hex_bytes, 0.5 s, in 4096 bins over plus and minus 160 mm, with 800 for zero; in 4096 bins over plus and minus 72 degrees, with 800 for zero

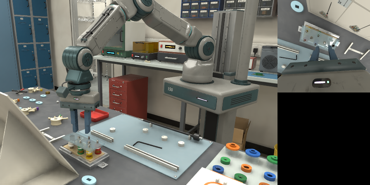R -178 307 661, 0 100 0, -98 0 19, 30. Camera 385, 0 27 96, 100 -2 0

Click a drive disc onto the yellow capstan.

49E6FA8787F8801A24B98
